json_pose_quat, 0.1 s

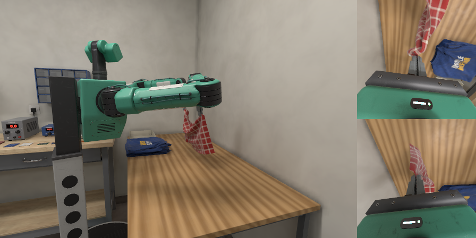R 580 -231 354, 17 -5 -98, -94 29 -18, 3. L 676 75 355, 17 -5 -98, -94 29 -18, 2. Base. Camera -98 -1018 477, 54 83 -15, 84 -55 1
{"right": {"position": [0.580, -0.231, 0.354], "rotation": [0.054, -0.593, 0.801, -0.070], "gripper": 0.003}, "left": {"position": [0.676, 0.075, 0.355], "rotation": [0.055, -0.592, 0.801, -0.069], "gripper": 0.002}, "base": [0.000, 0.000, 0.000]}

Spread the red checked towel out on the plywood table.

{"right": {"position": [0.570, -0.269, 0.351], "rotation": [0.054, -0.592, 0.801, -0.071], "gripper": 0.002}, "left": {"position": [0.669, 0.049, 0.352], "rotation": [0.056, -0.593, 0.800, -0.072], "gripper": 0.000}}
